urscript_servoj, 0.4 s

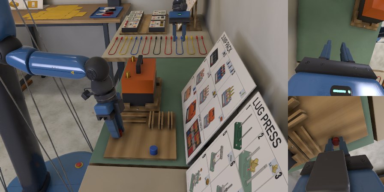R joints 19 -8 98 -1 -78 2, 410 -329 27, 19 -7 -98, -36 -93 0, 23. L joints 6 48 36 23 -89 77, 674 184 159, -4 -40 -91, -99 10 0, 32. Torso joints 843. Base. Camera 513 -1028 570, -1 86 -51, 100 -1 -4
servoj([0.3251, -0.1393, 1.7089, -0.0099, -1.3677, 0.0411]) # right
rq_move(194) # right
servoj([0.0964, 0.8370, 0.6344, 0.4080, -1.5601, 1.3474]) # left
rq_move(169) # left
set_torso([0.843])
set_base([0.000, 0.000, 0.0000])

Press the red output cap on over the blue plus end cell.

servoj([0.2166, -0.1568, 1.8667, -0.0238, -1.5080, 0.1052]) # right
rq_move(226) # right
